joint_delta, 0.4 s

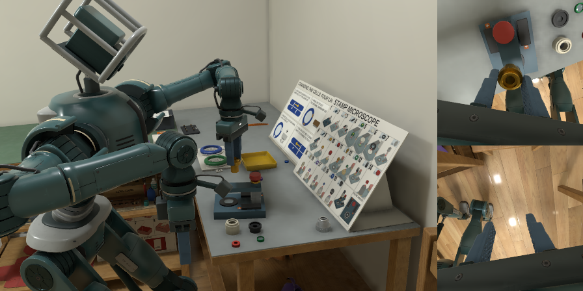R joints 131 76 -122 126 -78 92 29, 342 -321 149, 0 -1 -100, 31 -95 0, 47. L joints 106 41 -92 119 -76 92 -120, 371 129 164, 1 1 -100, -31 -95 -1, 35. Torso joints 298. Base. Camera 566 -1007 616, -19 92 -33, 98 19 -5

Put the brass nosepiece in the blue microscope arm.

R500501500500500501500500 L475500482548470470544491 B500500500
